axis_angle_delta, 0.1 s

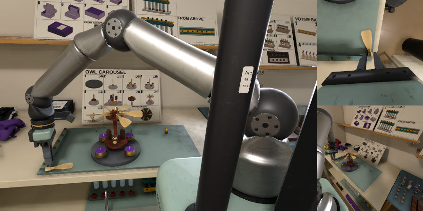R 325 555 852, -14 -3 -99, -98 -17 14, 20. Camera -304 291 1295, 92 -17 -36, -16 -99 4

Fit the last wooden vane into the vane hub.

position: 0.0 0.0 -0.7
